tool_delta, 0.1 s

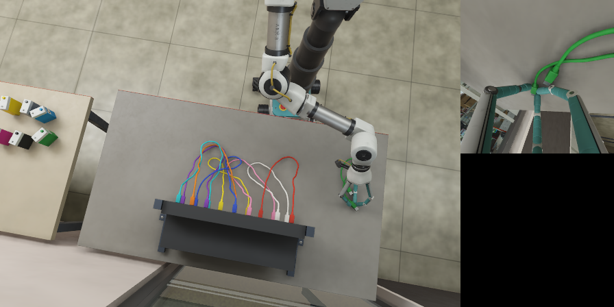R 480 1203 49, 17 81 -57, 95 3 32, 11, tips 0 -20 199, 2 3 197, -10 6 198. Base. Camera 1218, 0 98 20, 100 0 0

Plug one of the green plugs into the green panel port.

R502490488502503503492t500518494i490484494m517492495 B500500500
